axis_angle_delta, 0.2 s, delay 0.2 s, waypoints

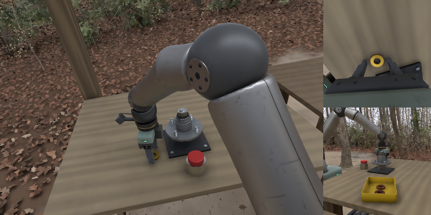R 518 221 21, 0 0 -100, 97 -25 0, 60. Base. Camera -8 187 539, 84 -3 -54, -12 -98 -13

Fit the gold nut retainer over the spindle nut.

position: 0.0 0.0 -0.8; rotation: 0.35 -0.90 -0.27 0.1
base: 0.0 0.0 0.0
